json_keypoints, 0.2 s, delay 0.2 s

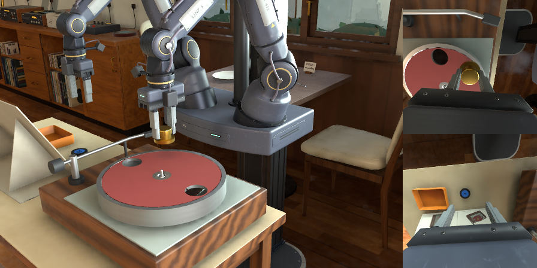R 412 -304 205, 0 0 -100, 0 100 0, 74. L 436 110 194, 0 0 -100, -100 9 0, 39. Base. Camera 1108 873 593, -68 -64 -37, -68 74 -3
{"right": {"points": [412.2, -304.2, 324.9, 411.7, -351.4, 205.0, 411.7, -257.4, 204.8]}, "left": {"points": [436.0, 110.1, 314.0, 406.9, 113.2, 193.9, 465.6, 107.8, 194.0]}, "base": [0.0, 0.0, 0.000]}

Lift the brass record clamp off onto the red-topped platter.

{"right": {"points": [412.2, -303.8, 324.9, 411.8, -351.2, 205.1, 411.8, -257.2, 204.7]}, "left": {"points": [391.9, 68.2, 289.3, 372.6, 83.1, 169.3, 410.7, 52.4, 169.3]}}
